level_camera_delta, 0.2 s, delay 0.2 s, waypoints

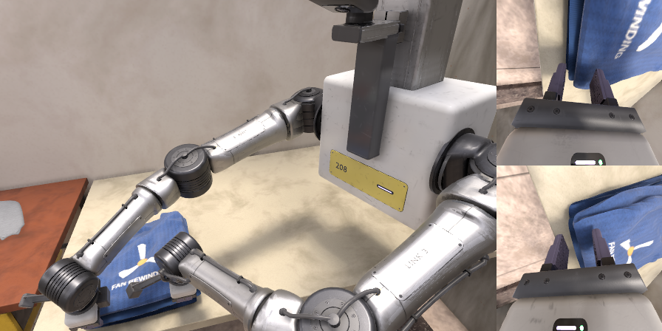R -386 611 458, -18 92 35, -24 -38 89, 42. L -194 611 518, -17 92 35, -24 -39 89, 42. Base. Camera 688, -3 49 87, 100 6 0

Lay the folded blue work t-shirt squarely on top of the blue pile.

R501467498494500498497 L500467498493499498497 B500499500
